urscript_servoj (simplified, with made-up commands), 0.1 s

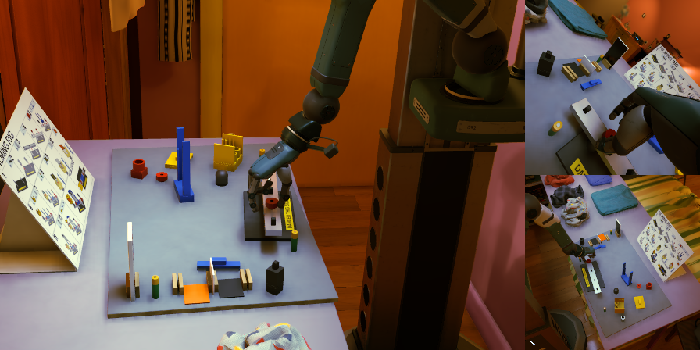R joints 77 39 128 -24 0, 180 -458 91, 0 0 -100, 22 -98 0, 27, tips 15 17 125, 15 74 126, 6 44 74. Torso joints 715. Base. Camera 1562 -646 885, -88 11 -46, 11 99 4
servoj([1.3467, 0.6873, 2.2294, -0.4196, 0.0011])
rq_move(184)
set_thumb([0.015, 0.017, 0.125])
set_index([0.015, 0.074, 0.126])
set_middle([0.006, 0.044, 0.074])
set_torso([0.715])
set_base([0.000, 0.000, 0.0000])

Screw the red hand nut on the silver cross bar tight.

servoj([1.3306, 0.7049, 2.1763, -0.3841, 0.0004])
rq_move(190)
set_thumb([0.015, 0.019, 0.125])
set_index([0.015, 0.075, 0.126])
set_middle([0.006, 0.043, 0.074])
